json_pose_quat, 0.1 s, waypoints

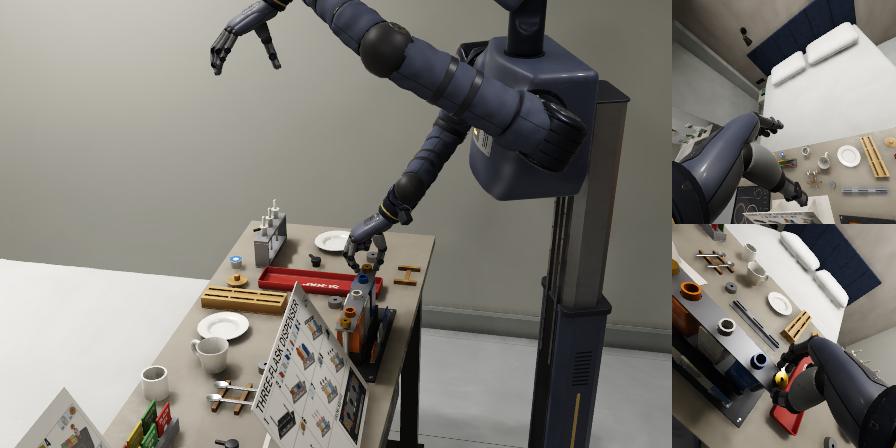R 335 -195 140, -1 -1 -100, 99 -12 -1, 31, tips 15 24 124, 23 70 125, 6 70 125, -10 40 66, -21 39 60. L 590 -108 676, 0 0 -100, -100 0 0, 96, tips 15 12 123, 21 -106 124, 4 -106 125, -13 -107 122, -28 -104 102. Base. Camera 625 1643 1183, -11 -89 -45, -99 13 -2
{"right": {"position": [0.335, -0.195, 0.140], "rotation": [0.000, -0.748, -0.664, 0.005], "gripper": 0.031, "thumb": [0.015, 0.024, 0.124], "index": [0.023, 0.070, 0.125], "middle": [0.006, 0.070, 0.125], "ring": [-0.010, 0.040, 0.066], "little": [-0.021, 0.039, 0.060]}, "left": {"position": [0.590, -0.108, 0.676], "rotation": [0.000, 0.707, -0.707, 0.000], "gripper": 0.096, "thumb": [0.015, 0.012, 0.123], "index": [0.021, -0.106, 0.124], "middle": [0.004, -0.106, 0.125], "ring": [-0.013, -0.107, 0.122], "little": [-0.028, -0.104, 0.102]}, "base": [0.000, 0.000, 0.000]}

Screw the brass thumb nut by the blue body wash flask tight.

{"right": {"position": [0.334, -0.196, 0.140], "rotation": [0.003, -0.658, -0.753, 0.003], "gripper": 0.030, "thumb": [0.015, 0.025, 0.124], "index": [0.023, 0.068, 0.125], "middle": [0.006, 0.068, 0.125], "little": [-0.021, 0.039, 0.058]}, "left": {"position": [0.591, -0.110, 0.676]}, "base": [0.000, 0.000, -0.001]}
